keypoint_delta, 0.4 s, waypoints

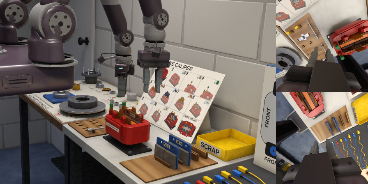R 57 301 1220, -1 100 0, 98 1 22, 28. L -48 395 1515, 0 100 1, -11 1 -99, 28. Base. Camera 557, 1 25 97, 100 -4 0

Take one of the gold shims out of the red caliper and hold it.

R500500500 L502483427480499505520500491 B500500500
